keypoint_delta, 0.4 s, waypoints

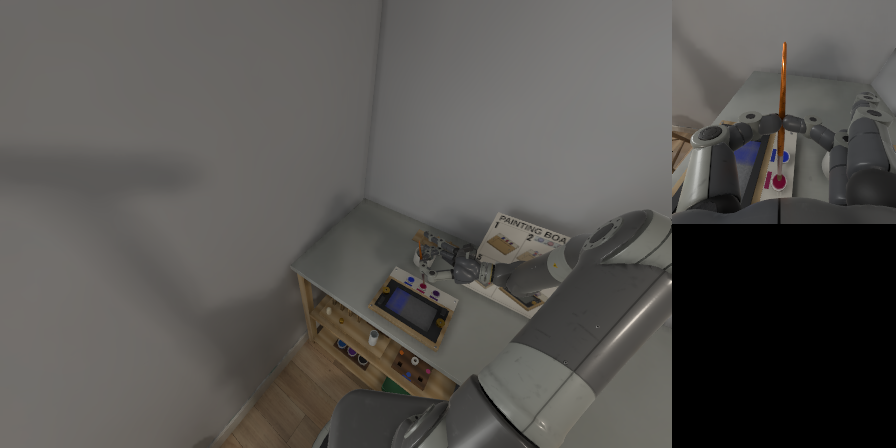R 296 651 523, -84 27 47, 49 0 87, 0, tips 0 -15 158, 30 101 174, 0 8 160, -30 95 176. Base. Camera 807, 0 68 73, 100 0 0

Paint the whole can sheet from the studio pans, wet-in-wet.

R500508500502500504498500496t500504498i500506496m500492495r500501500 B500500500
